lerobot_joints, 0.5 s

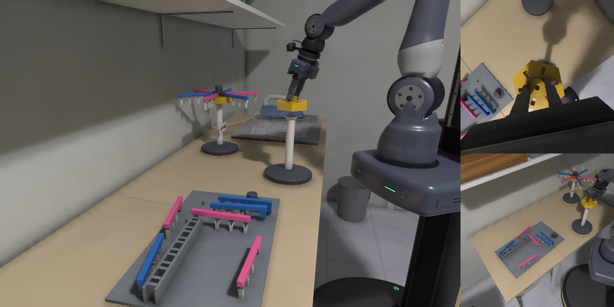R joints 58 6 113 2 42 -5, 256 -303 1031, 19 -27 -94, -81 -59 0, 31. Torso joints 508. Base. Camera 745 665 1178, -26 -91 -31, -96 27 0
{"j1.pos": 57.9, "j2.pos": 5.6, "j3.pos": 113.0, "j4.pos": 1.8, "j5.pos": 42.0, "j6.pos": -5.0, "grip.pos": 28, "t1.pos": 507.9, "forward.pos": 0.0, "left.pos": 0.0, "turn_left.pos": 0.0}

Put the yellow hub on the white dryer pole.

{"j1.pos": 57.9, "j2.pos": 6.9, "j3.pos": 114.1, "j4.pos": 1.9, "j5.pos": 39.5, "j6.pos": -5.2, "grip.pos": 0, "t1.pos": 507.9, "forward.pos": 0.1, "left.pos": 0.1, "turn_left.pos": 0.0}
